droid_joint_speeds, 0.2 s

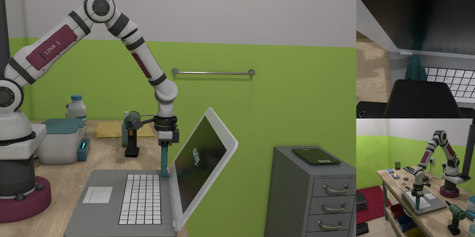R joints -14 42 104 -10 39 9, 391 97 35, 0 0 -100, -8 -100 0, 0. Camera 285 -806 438, 15 96 -25, 99 -15 3

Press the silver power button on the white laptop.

[0.00, 0.04, 0.00, 0.01, -0.04, 0.01, 0.98]
